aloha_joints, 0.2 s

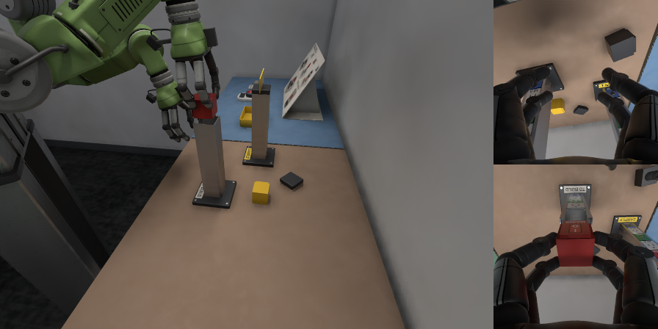R joints -15 -63 81 104 101 162 69, 312 -163 299, 10 -8 -99, 64 77 1, 38, tips 18 -27 145, 18 27 146, -18 27 145, -18 -27 146. L joints -41 -26 13 122 144 110 41, 310 -4 146, 24 -21 -95, 81 59 8, 64, tips 18 40 147, 18 -40 147, -18 -40 146, -18 40 147. Torso joints 835. Base. Camera 127 -647 492, 42 68 -60, 85 -52 -1
[-0.717, -0.450, 0.224, 2.130, 2.520, 1.919, 0.716, 0.51, 0.018, 0.040, 0.147, 0.018, -0.040, 0.147, -0.018, -0.040, 0.146, -0.018, 0.040, 0.147, -0.255, -1.102, 1.413, 1.822, 1.766, 2.827, 1.204, 0.30, 0.018, -0.027, 0.145, 0.018, 0.027, 0.146, -0.018, 0.027, 0.145, -0.018, -0.027, 0.146, 0.835, 0.000, 0.000, 0.000]

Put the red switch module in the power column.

[-0.718, -0.450, 0.224, 2.130, 2.520, 1.919, 0.717, 0.51, 0.018, 0.041, 0.147, 0.018, -0.040, 0.147, -0.018, -0.040, 0.146, -0.018, 0.040, 0.147, -0.254, -1.105, 1.421, 1.811, 1.764, 2.831, 1.201, 0.19, 0.018, 0.000, 0.134, 0.018, -0.012, 0.128, -0.018, -0.012, 0.127, -0.018, 0.012, 0.127, 0.835, 0.000, 0.000, 0.000]
